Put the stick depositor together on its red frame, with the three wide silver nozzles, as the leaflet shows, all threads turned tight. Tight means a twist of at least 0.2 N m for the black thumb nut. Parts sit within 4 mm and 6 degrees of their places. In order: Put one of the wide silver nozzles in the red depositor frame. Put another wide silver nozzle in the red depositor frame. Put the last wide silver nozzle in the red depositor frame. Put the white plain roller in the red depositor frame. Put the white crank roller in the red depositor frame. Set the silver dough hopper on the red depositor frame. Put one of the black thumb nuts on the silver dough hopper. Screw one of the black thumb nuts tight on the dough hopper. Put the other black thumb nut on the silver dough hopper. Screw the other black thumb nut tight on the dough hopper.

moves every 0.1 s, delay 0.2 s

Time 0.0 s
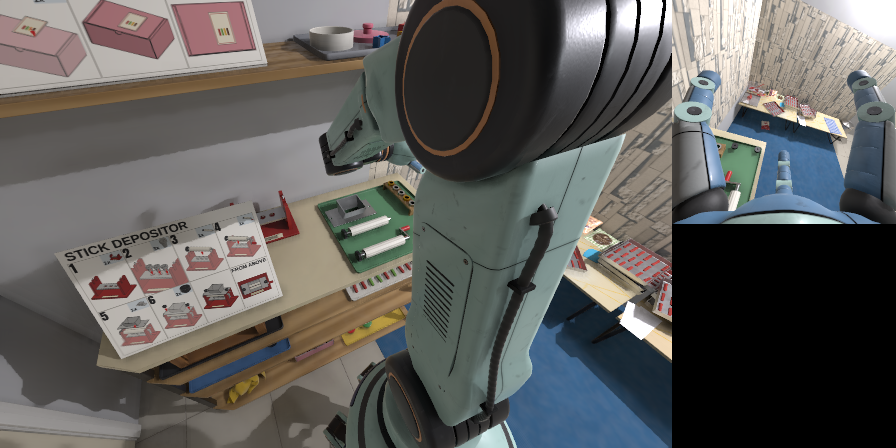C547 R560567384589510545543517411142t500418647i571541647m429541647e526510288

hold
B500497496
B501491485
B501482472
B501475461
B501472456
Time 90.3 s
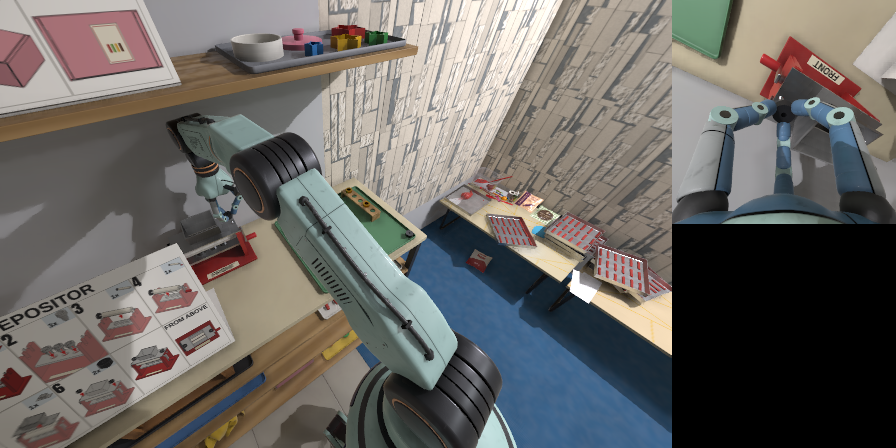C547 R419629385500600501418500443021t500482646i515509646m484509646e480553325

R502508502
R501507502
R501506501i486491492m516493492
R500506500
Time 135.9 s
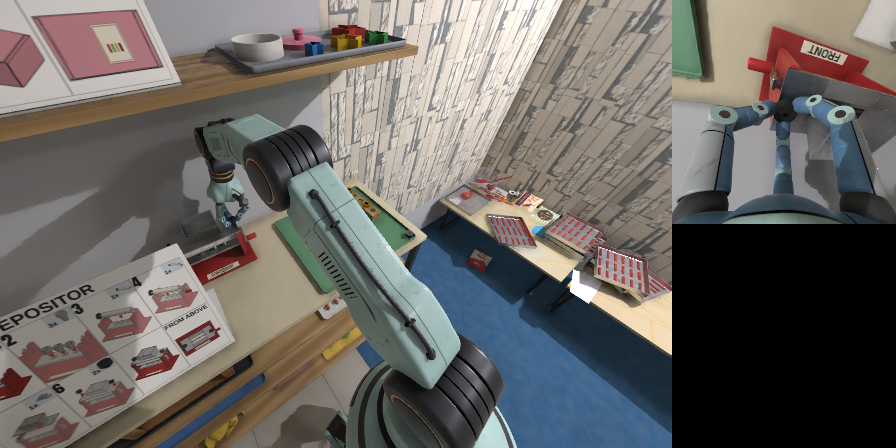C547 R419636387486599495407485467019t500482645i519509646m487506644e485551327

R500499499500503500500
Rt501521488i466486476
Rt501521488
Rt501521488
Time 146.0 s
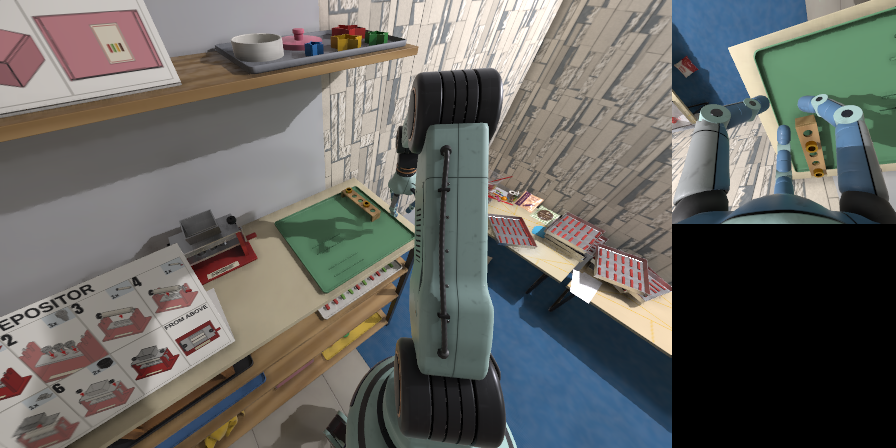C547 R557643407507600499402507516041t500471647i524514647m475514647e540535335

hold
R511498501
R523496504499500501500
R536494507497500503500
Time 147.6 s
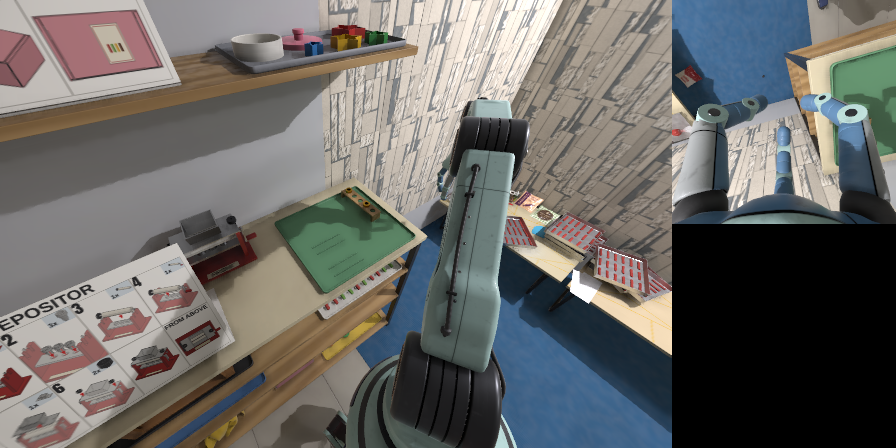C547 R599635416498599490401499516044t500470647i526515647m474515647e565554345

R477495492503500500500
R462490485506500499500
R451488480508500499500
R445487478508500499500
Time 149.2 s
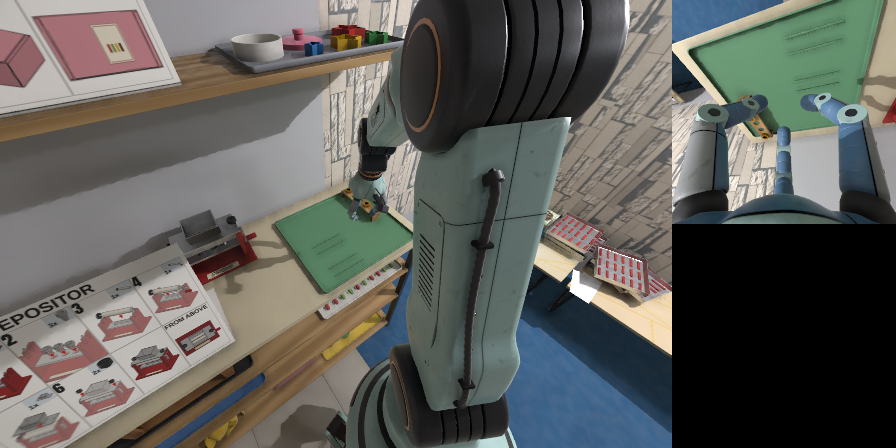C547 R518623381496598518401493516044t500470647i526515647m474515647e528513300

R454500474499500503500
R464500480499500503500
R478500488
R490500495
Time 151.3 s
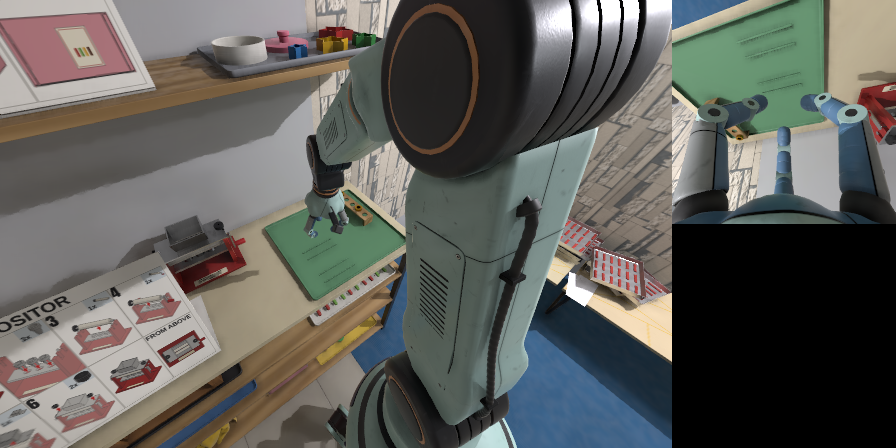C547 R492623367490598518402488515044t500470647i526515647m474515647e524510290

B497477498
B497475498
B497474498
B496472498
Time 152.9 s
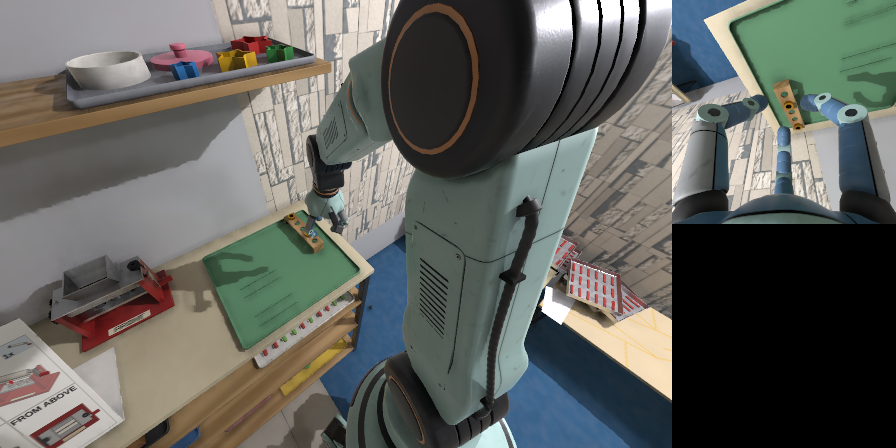C547 R492623367490598518402488515044t500470647i526515647m474515647e523510289

B495460496
B495460497
B495460497
B495460496
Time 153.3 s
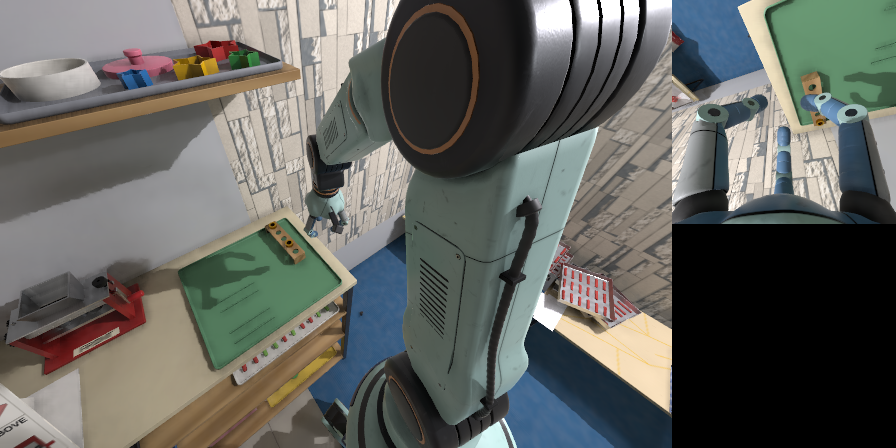C547 R492623367490598518402488515044t500470647i526515647m474515647e525510290

B495459496
B495459497
B496460497
B496460496
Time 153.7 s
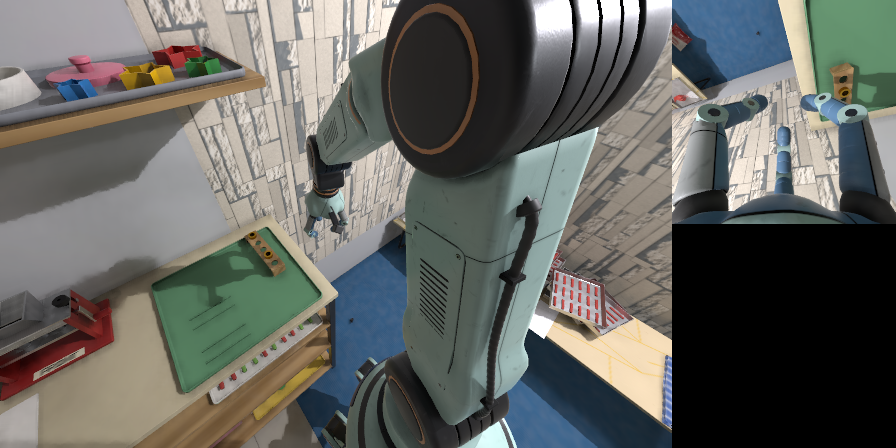C547 R492622367490598518402488515044t500470647i526515647m474515647e525510290

B495460496
B495461497
B495462497
B495462497
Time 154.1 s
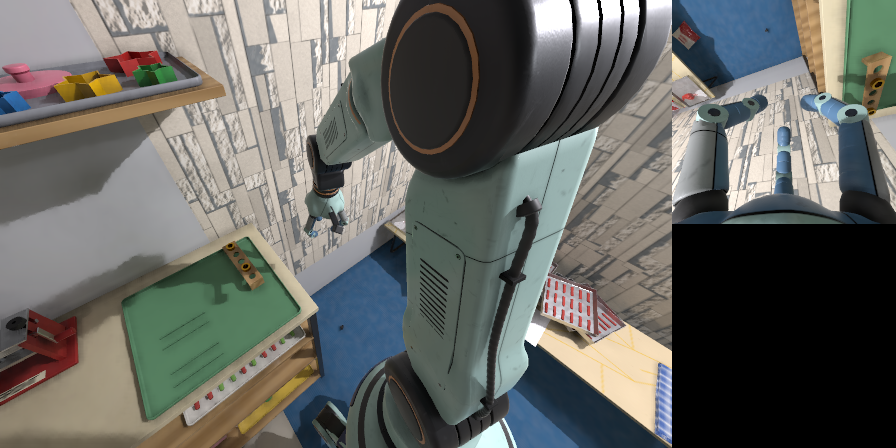C547 R492623367490598518402488515044t500470647i526515647m474515647e523510289

B495463497
B496463497
B496464496
B496465497
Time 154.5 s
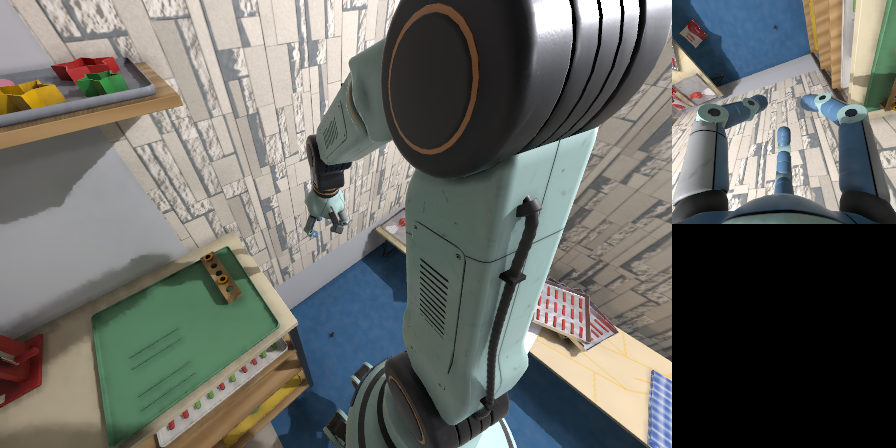C547 R492623367490598518402487515044t500470647i526515647m474515647e523510289

B496467497
B496468497
B496469497
B496470498
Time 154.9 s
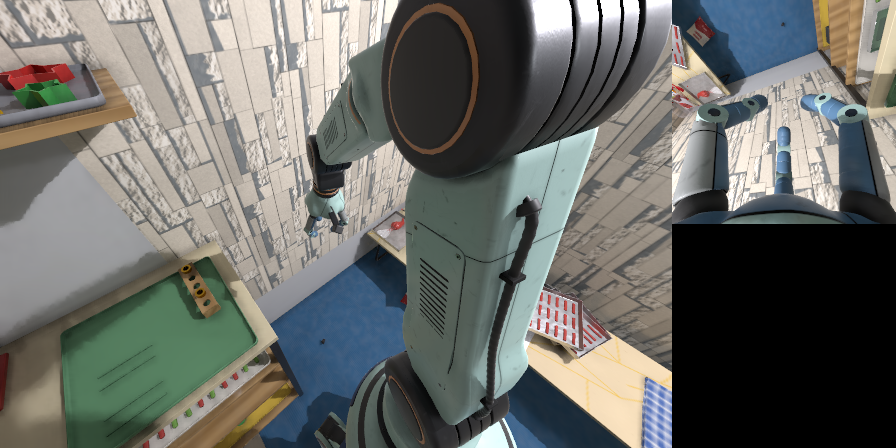C547 R492623367490598518402487515044t500470647i526515647m474515647e524510290

B496471498
B497473497
B497474497
B497476498
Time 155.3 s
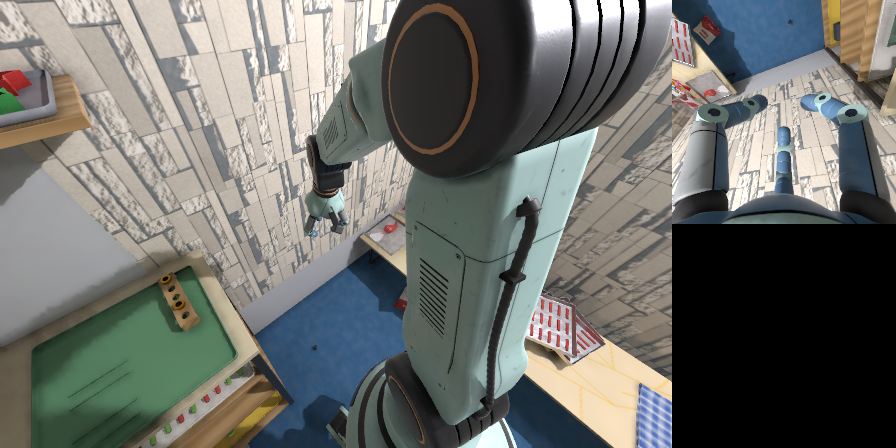C547 R492623367490598518402487515044t500470647i526515647m474515647e523510289

B497477498
B497479498
B498481499
B498483499
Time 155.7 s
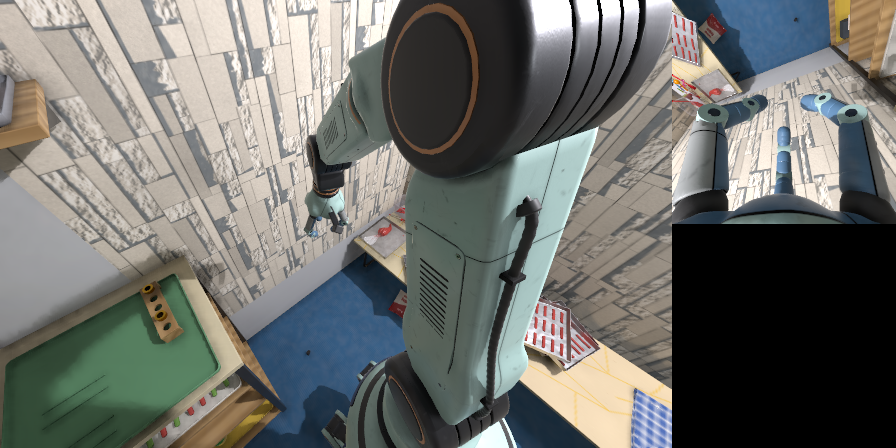C547 R492623367490598518402488515044t500470647i526515647m474515647e523510289

B498484499
B498486499
B499488499
B499490499
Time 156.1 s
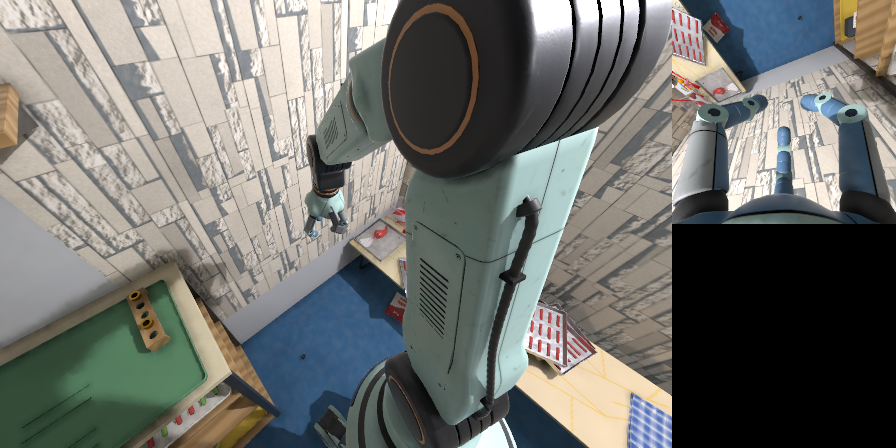C547 R492623367490598518402488515044t500470647i526515647m474515647e524510290

B499492499
B499494499
B500496499
hold
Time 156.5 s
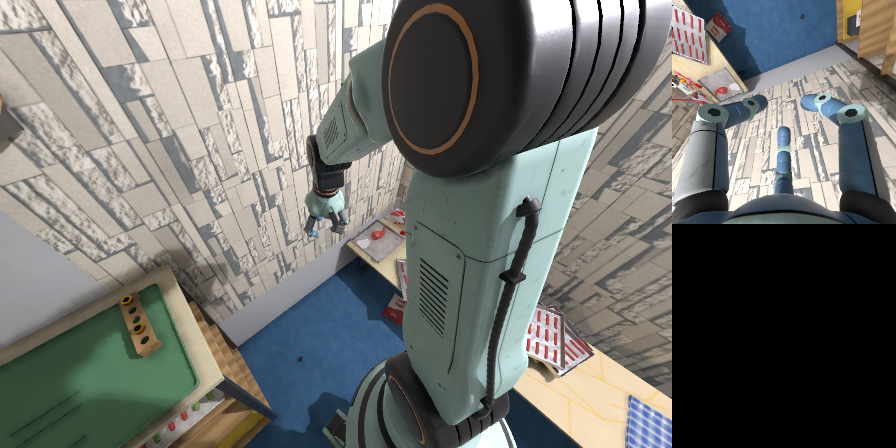C547 R492623367490598518402488515044t500470647i526515647m474515647e524510290

hold
hold
hold
hold
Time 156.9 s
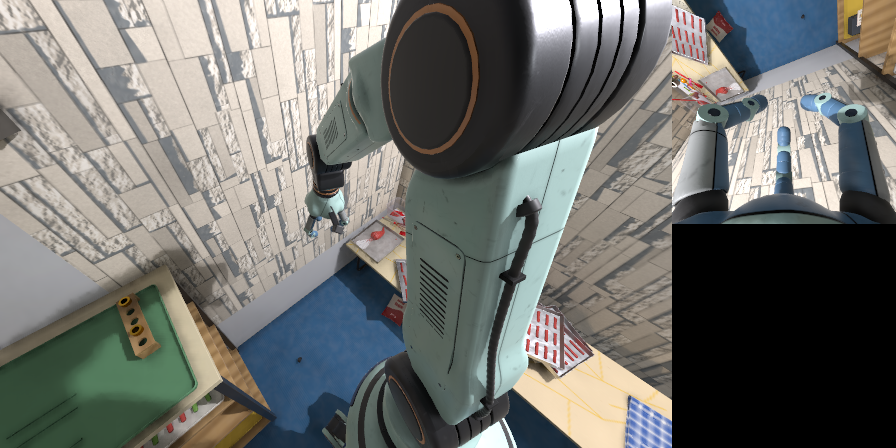C547 R492623367490598518402488515044t500470647i526515647m474515647e525510290

hold
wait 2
R500503500
R501507499e500507500
R501512499e500514498
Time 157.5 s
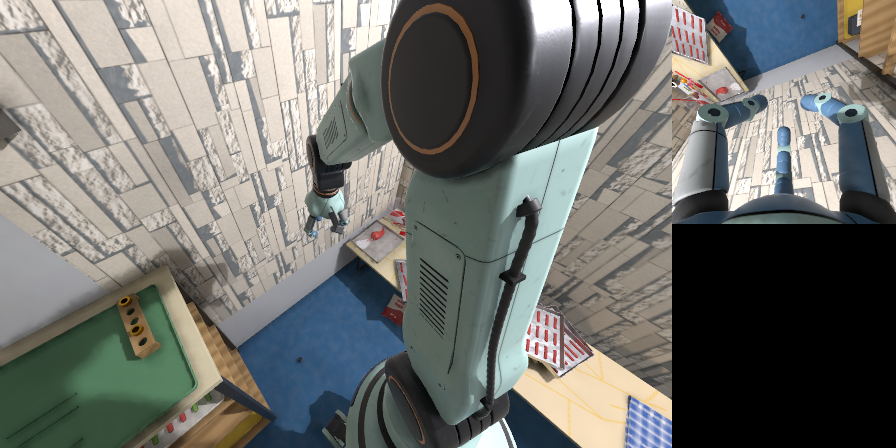C547 R492623367490598518402488515044t500470647i526515647m474515647e525510290

R501516499e501520497
R501517499500500500500e501523497
R500520500e500524498
R499524501e499524501
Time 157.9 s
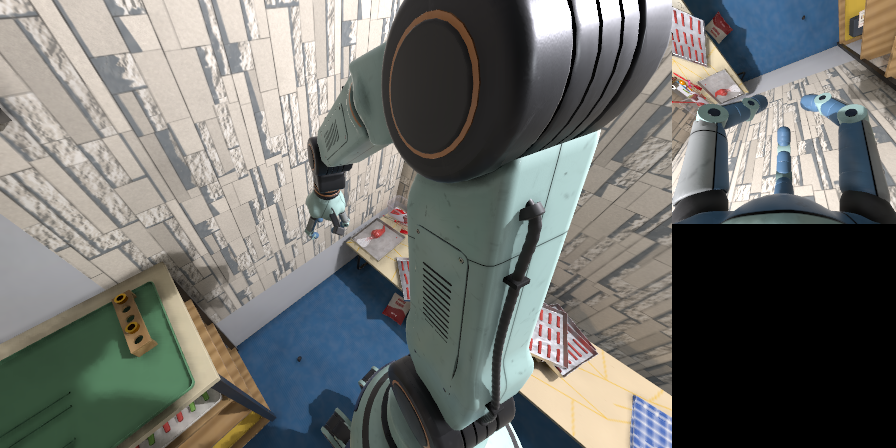C547 R493623367490598517402488515044t500470647i526515647m474515647e525510290

R499525501e499522502
R499522500e499521500
R499519500e500520499
R500519500e500520499
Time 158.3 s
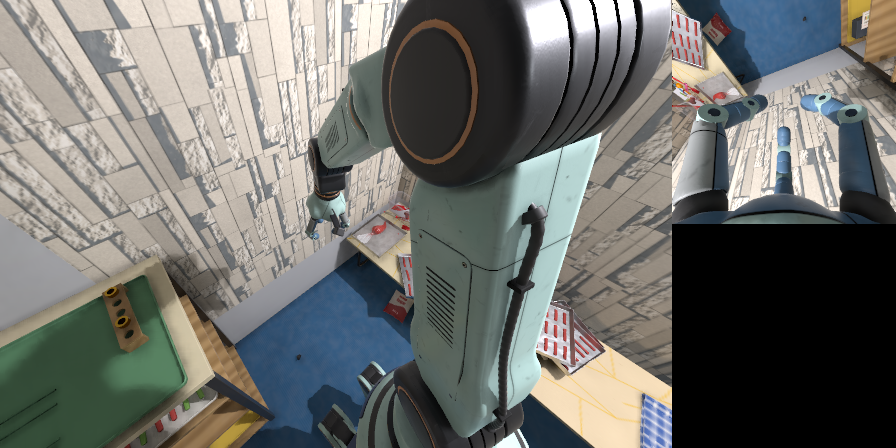C547 R493624366491598517402488515044t500470647i526515647m474515647e525510290

R500520501e500520500
R500519501e500520500
R500520500e499520500
R500522500e499520501
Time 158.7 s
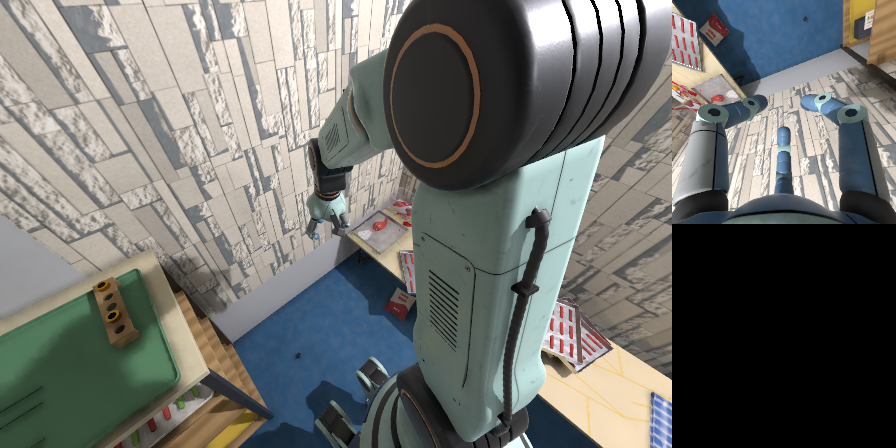C547 R493624366491598517402488515044t500470647i526515647m474515647e525511289

R499521500e499520501
R499520500e499520500
R500521500e499520500
R500521500e499520500
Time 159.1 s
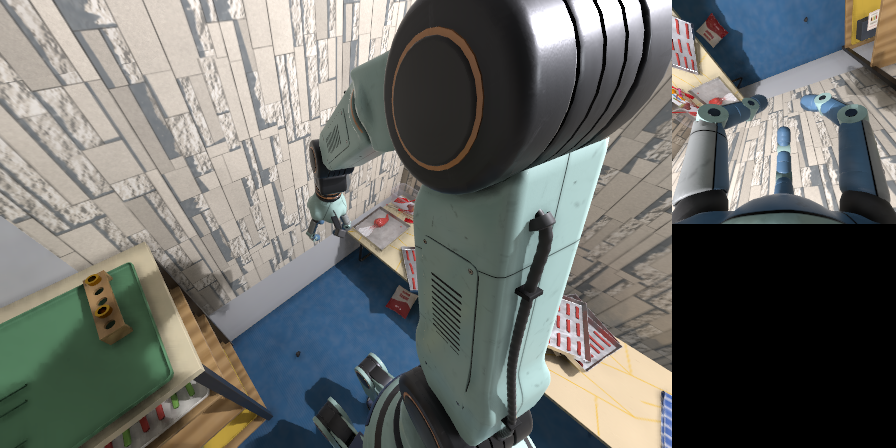C547 R494624365491598517402488515044t500470647i526515647m474515647e525511289

R500521501e498520500
R500520501e498521500
R500520501e498521499
R499521500e498522499
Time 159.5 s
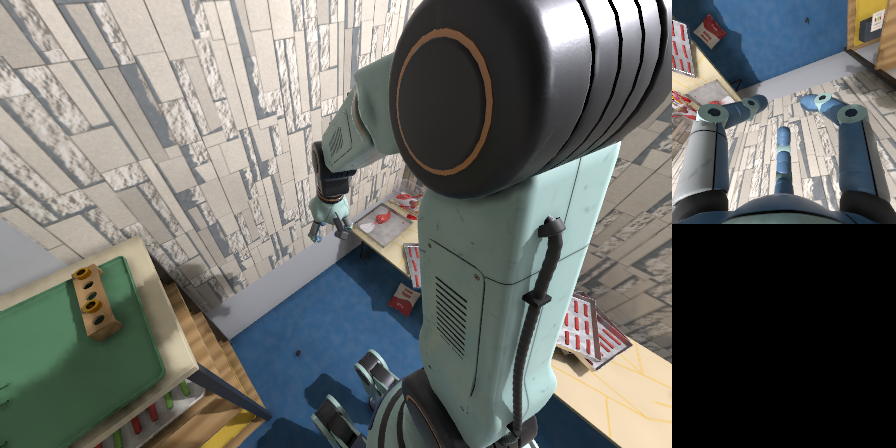C547 R495624364491598517402488515044t500470647i526515647m474515647e526511287

R499521500e498522499
R500520500e498521498
R500521500e498521498
R500520500e498521498
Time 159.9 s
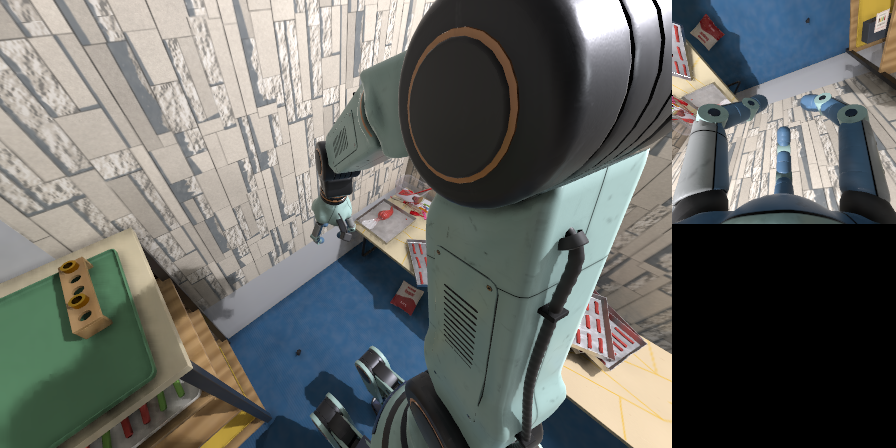C547 R497624363491598517402488515044t500470647i526515647m474515647e527511285

R500520500e498521498
R500520500e498521498
R500519500e498519498
R500518500e498518498
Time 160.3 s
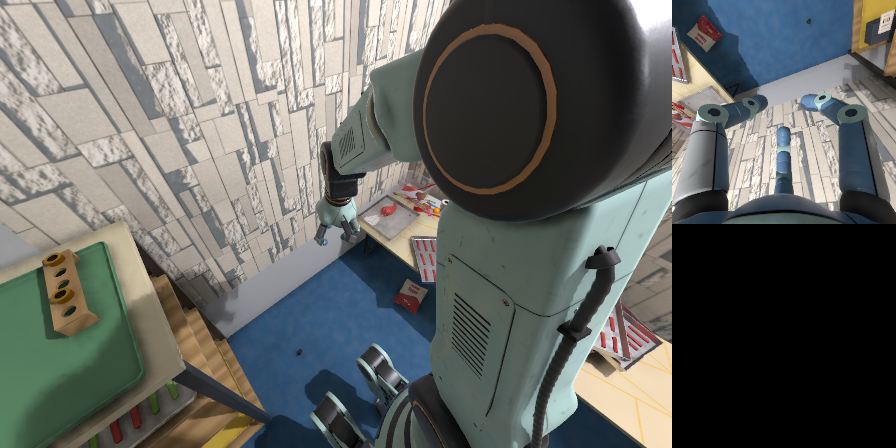C547 R499622360491598517402488515044t500470647i526515647m474515647e528510282

R501514500e499516497
R501511499e500512498
R500507499e500506499
hold
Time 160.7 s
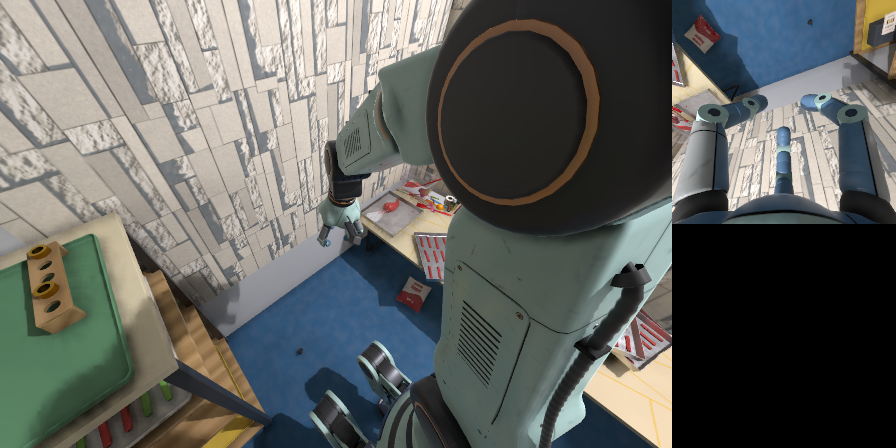C547 R501621358491598517402488515044t500470647i526515647m474515647e529509279

hold
hold
B505500502
B517499506
R499502501500500500500 B532497511
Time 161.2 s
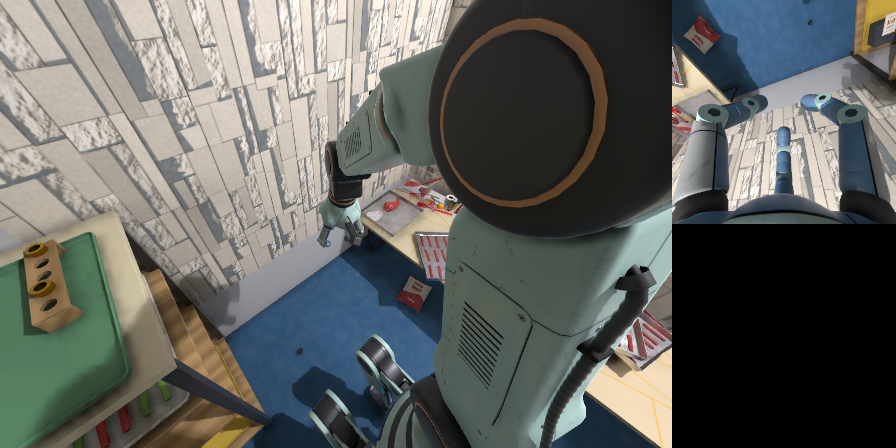C547 R501621358491598517402488515044t500470647i526515647m474515647e529510279

R499502502 B545496515
B553495518
B554495519
B548496517
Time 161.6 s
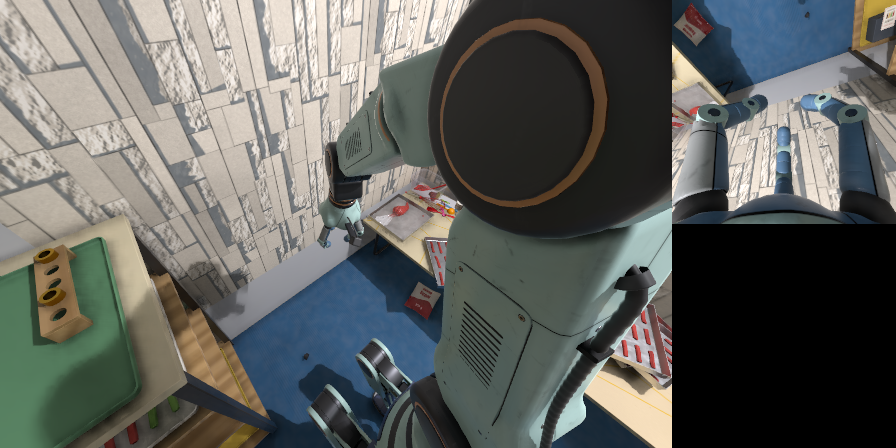C547 R501621358490598518402488515044t500470647i526515647m474515647e529510279

B538497513
B524498508
hold
hold
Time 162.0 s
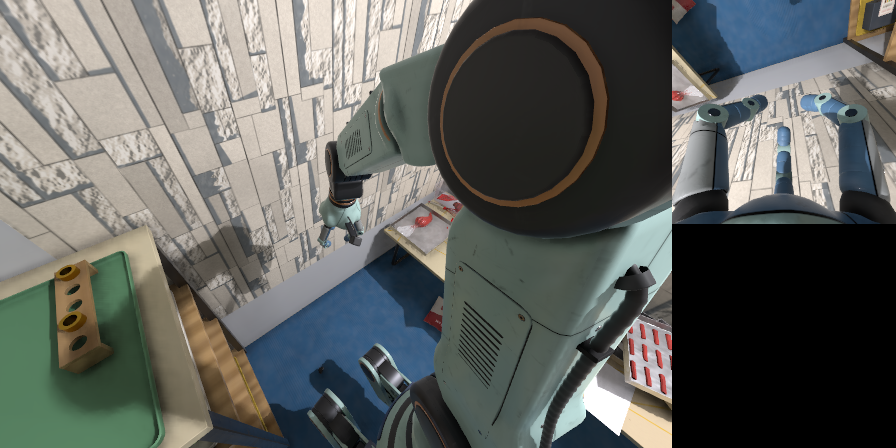C547 R502621358491598517402488515044t500470647i526515647m474515647e530510279

hold
hold
hold
hold
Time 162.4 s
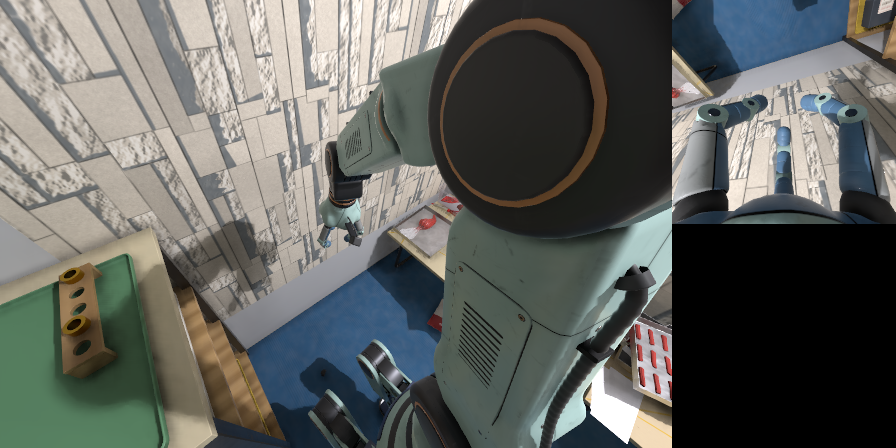C547 R501621358490598518402488515044t500470647i526515647m474515647e529510279

R499511501499500499500
R497524503498501498500
R495538505497502498500
R494548505496502497500
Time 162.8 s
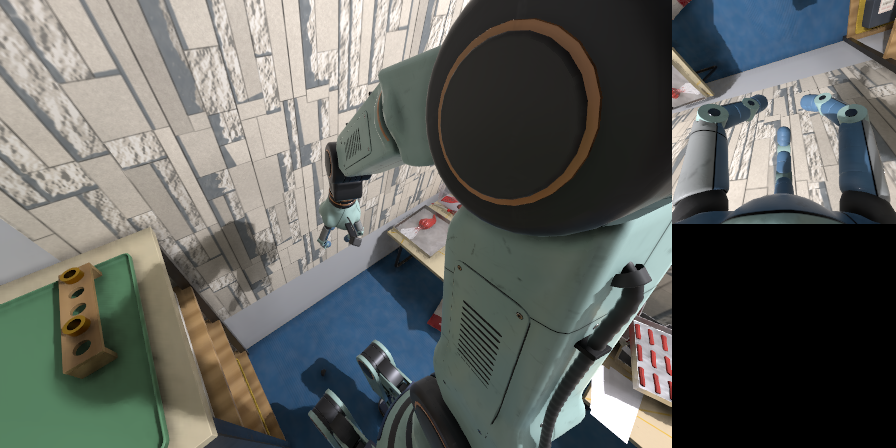C547 R501623358491598517402488515044t500470647i526515647m474515647e529510280

R493555503495501496500
R493557501496501496500
R494558499497501497500
R494558497497501497500
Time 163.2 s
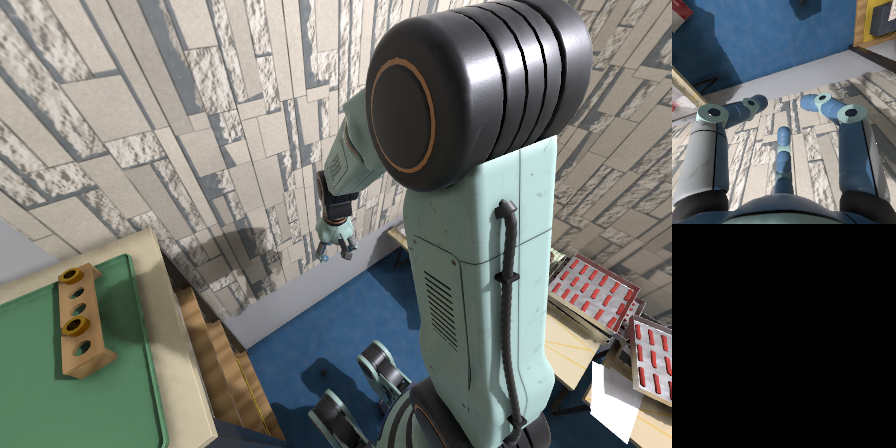C547 R499643359496599511402494518044t500470647i526515647m474515647e522517297

R494558495497501497500
R494557493497500498500
R493557491497500498500
R493558490498500498500
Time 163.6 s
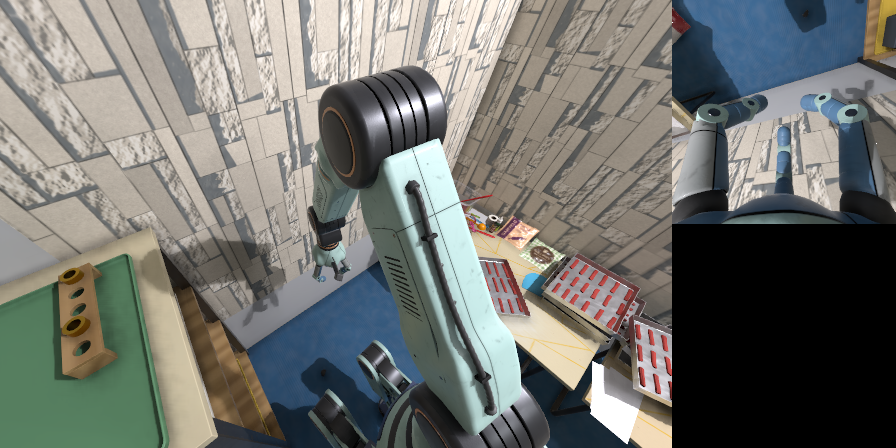C547 R497666358501600506402500520044t500470647i526515647m474515647e512531314

R493557490498500498500
R493556489
R492557487499500499500
R493557486499499500500
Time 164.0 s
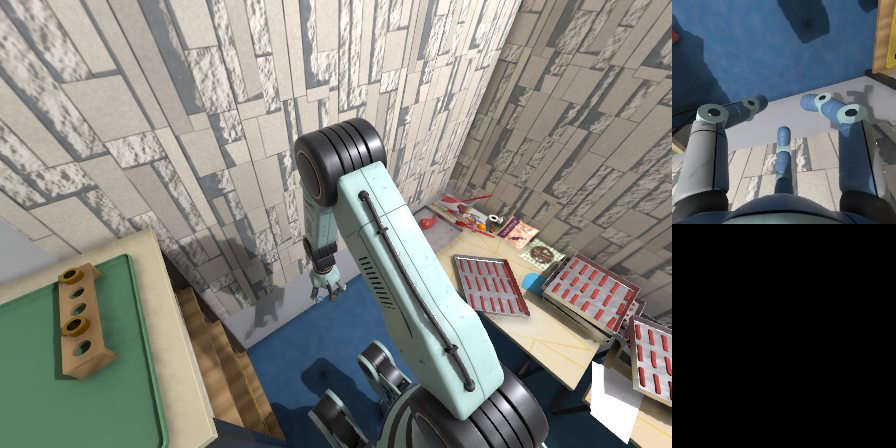C547 R493695354505600501402505520044t500470647i526515647m474515647e502550326

R493555486
R493555486
R492556484500500501500
R493555483
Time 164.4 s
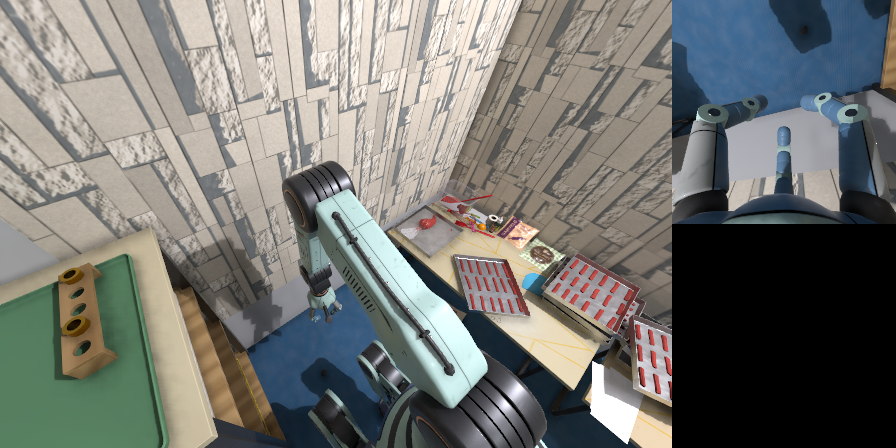C547 R490720348506600499402506519044t500470647i526515647m474515647e493572333

R493554482500499501500
R494555480
R495554479501499502500
R497553478
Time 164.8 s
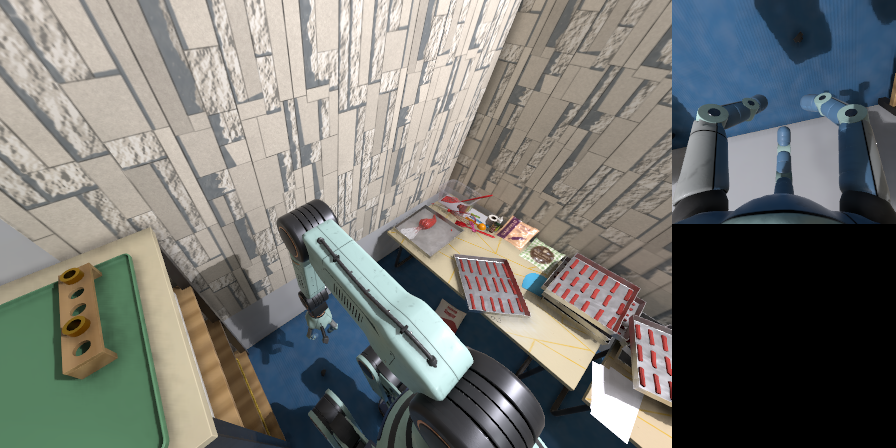C547 R487745341505600498402505518044t500470647i526515647m474515647e487595333

R498552476501500502500
R499549476501500502500
R501541479501499502500
R502533482501499502500
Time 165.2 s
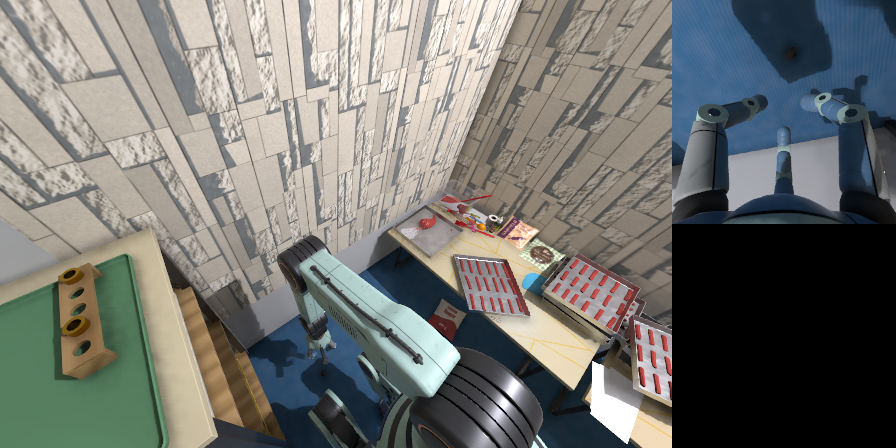C547 R485766332503600498402504517044t500470647i526515647m474515647e485619329

R501524486501500502500
R501518489
R500510494
hold
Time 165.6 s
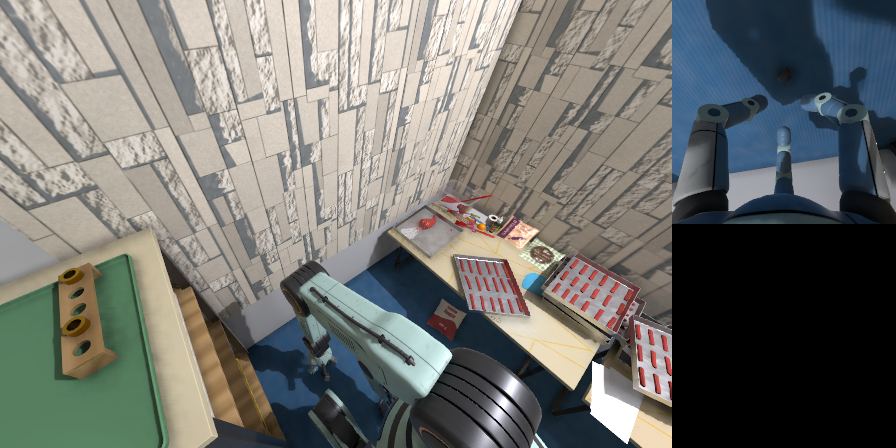C547 R486784323501600499401501517044t500470647i526515647m474515647e485634323

hold
hold
hold
B498500500
B490500500
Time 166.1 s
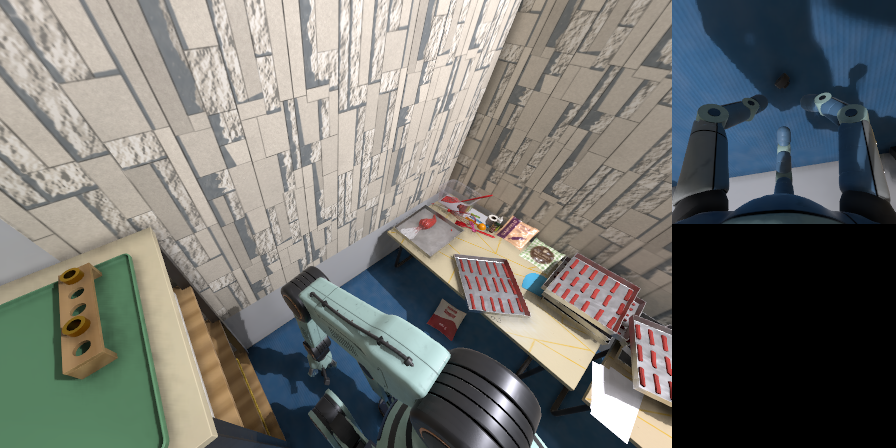C547 R486786321500600500401500517044t500470647i526515647m474515647e485636322

B478500500
B471500500
B474500500
B486500500
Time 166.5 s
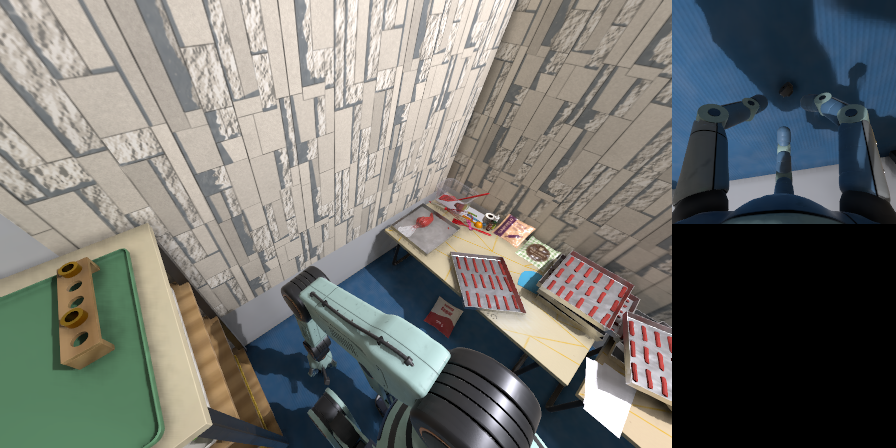C547 R486786321500600500401500517044t500470647i526515647m474515647e484636323

hold
hold
hold
hold
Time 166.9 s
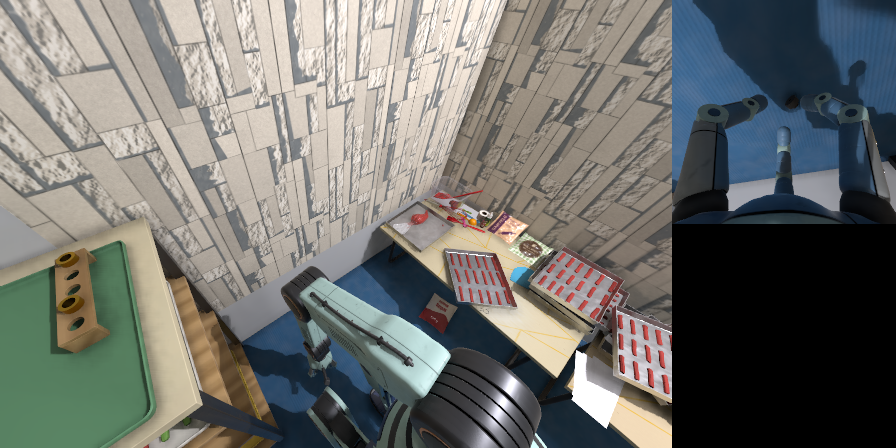C547 R486786321500600500401500517044t500470647i526515647m474515647e485636322

hold
Rt500492500i496498501m504498501
Rt500490501
Rt500490501
Rt500490500i497498501m503498501
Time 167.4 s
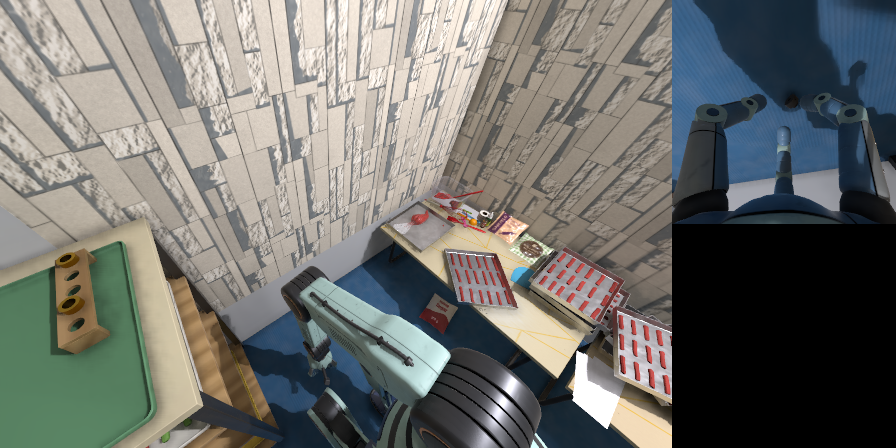C547 R486786321500600500401500517044t500466647i525514647m475514647e485636322

Rt500491500i497498501m503498501
Rt500491499i496498501m504498501
Ri496498501m504498501
Ri496498500m504498500
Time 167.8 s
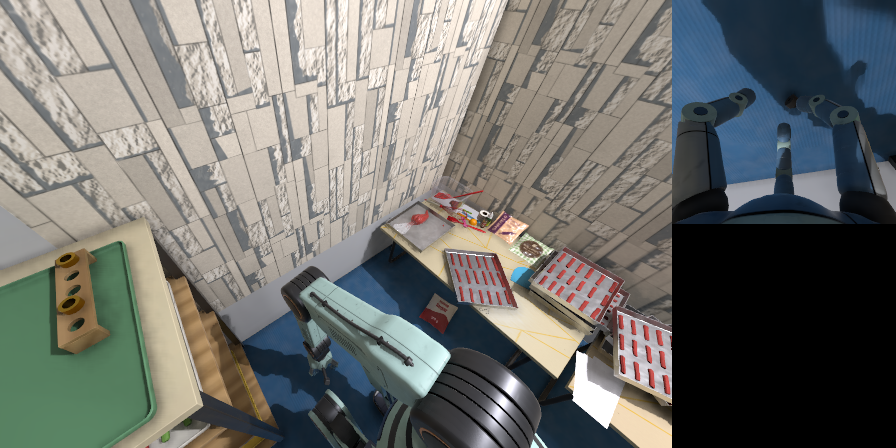C547 R486786321500600500401500517047t500456647i522513648m479512648e485636322

Ri496497500m505497500
Rt500499500i495497499m506497499
Ri495497499m506496499
Ri494497499m506496498
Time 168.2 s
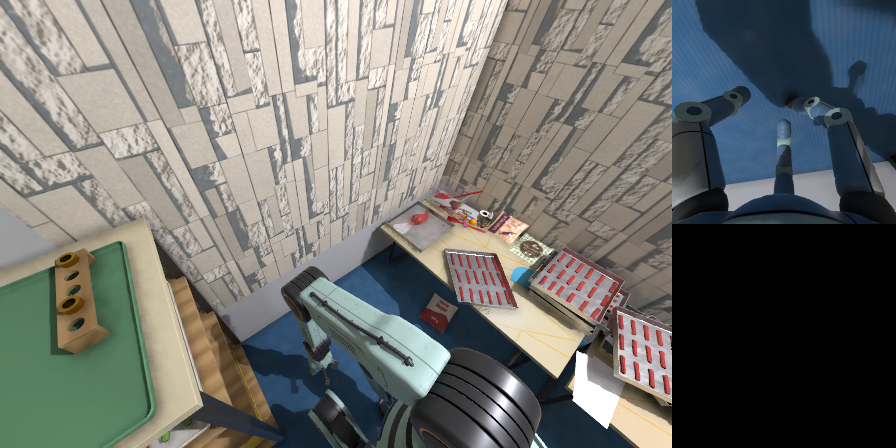C547 R486786321500600500401500517042t500450647i517510649m484509649e485636322

R500500500500501500500i496498499
R500502501501505501500i496498499m503498499
R501503503501511502500i497498499
R501505505502517502500
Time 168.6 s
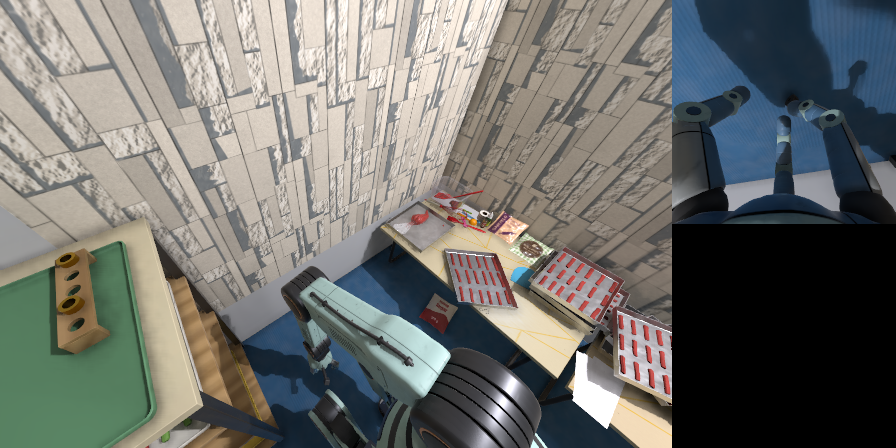C547 R486786322500600500402500518034t500449647i511507648m490506647e485636322

R501507505503522503500
R502507505503525504500
R501507506502525505500
R501507505501525505500
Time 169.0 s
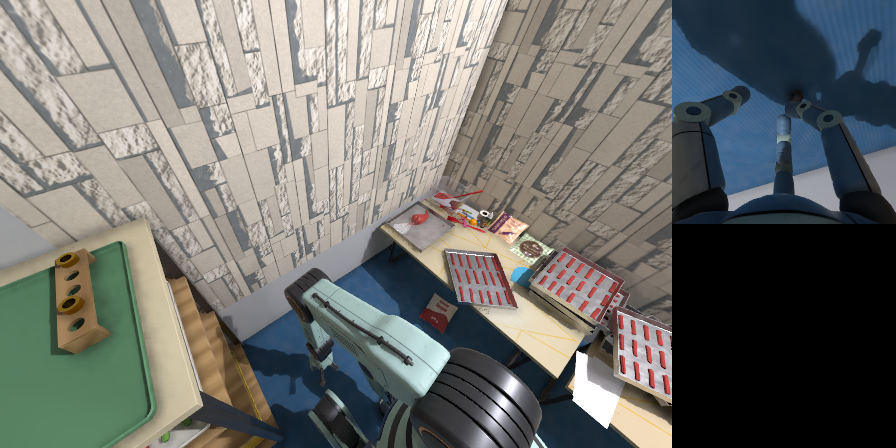C547 R486789324496600503411495545031t500449647i509505647m491505647e487639322

R501506505501525506500
R501506505501525506500
R501506504500525506500
R501506503500525506500
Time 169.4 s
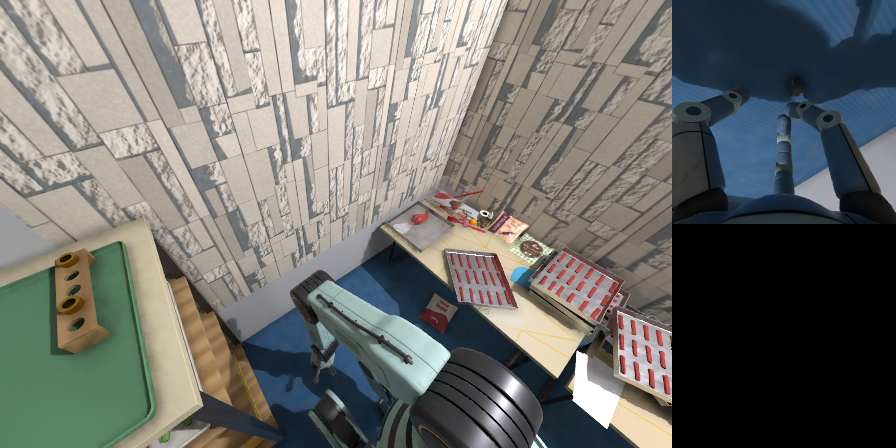C547 R486791326489599507435487575031t500449647i508505647m491505647e490642323

R501506503499525507500
R501505503499525507500
R500505503498525507500
R500505503497525508500
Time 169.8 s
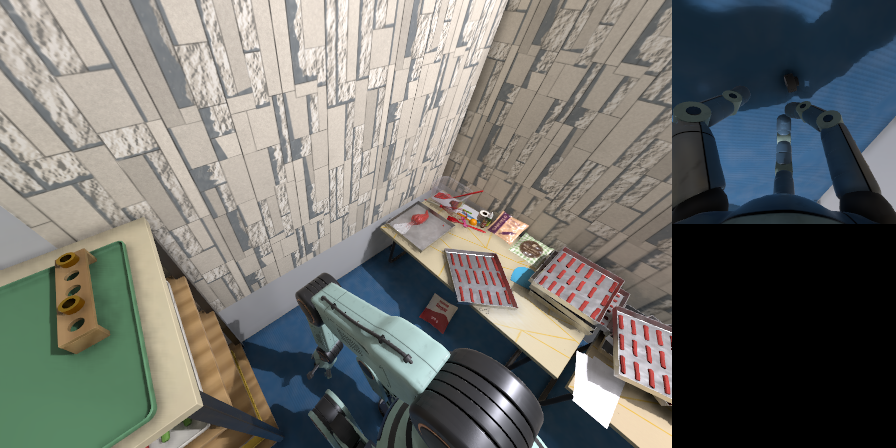C547 R487794328483598511469484594031t500449647i508505647m491505647e492645323

R500504502497525508500
R500504501497524508500
R500504501496524508500
R501504501495523508500
